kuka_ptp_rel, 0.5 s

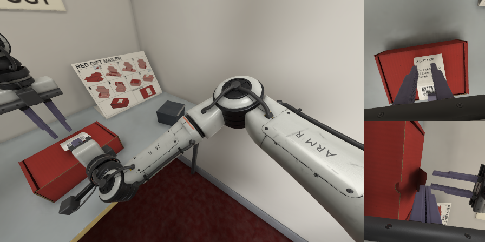R joints 96 -13 -116 98 -3 -61 27, 458 287 119, 68 72 -16, 11 11 99, 0. L joints -46 135 42 82 -58 82 -111, 508 355 139, 0 0 -100, 73 -68 0, 29. Torso joints 254. Base. Head -9 40. Camera 154 -13 432, 76 -11 -64, -15 -99 0

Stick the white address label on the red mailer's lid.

R: PTP_REL {A1 -2.85, A2 -0.07, A3 -1.70, A4 -0.46, A5 -2.93, A6 -0.92, A7 0.77}
R: GRIP(0.0)
L: PTP_REL {A1 -4.16, A2 1.31, A3 -0.69, A4 0.30, A5 -0.68, A6 -4.75, A7 1.52}
